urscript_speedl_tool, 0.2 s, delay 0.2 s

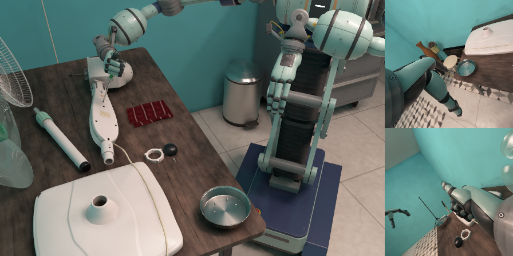R -211 736 1195, 87 21 -45, -40 -24 -88, 0, tips 69 93 80, 23 40 62, 5 39 60, -12 37 56. L 239 684 959, 0 100 0, 37 0 93, 96, tips 15 12 123, 21 -106 124, 4 -106 125, -13 -107 122. Camera 982, 0 64 77, 100 0 0

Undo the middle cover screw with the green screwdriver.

speedl(in_tool([-0.003, 0.073, -0.005, -1.01, -0.03, -0.04]), a=5) # right
rq_move(255) # right
set_thumb([0.000, 0.000, 0.000]) # right
set_index([0.000, 0.000, 0.000]) # right
set_middle([0.000, 0.000, 0.000]) # right
set_ring([0.000, 0.000, 0.000]) # right
speedl(in_tool([0.000, 0.000, 0.000, 0.00, 0.00, 0.00]), a=5) # left
rq_move(0) # left
set_thumb([0.000, 0.000, 0.000]) # left
set_index([0.000, 0.000, 0.000]) # left
set_middle([0.000, 0.000, 0.000]) # left
set_ring([0.000, 0.000, 0.000]) # left
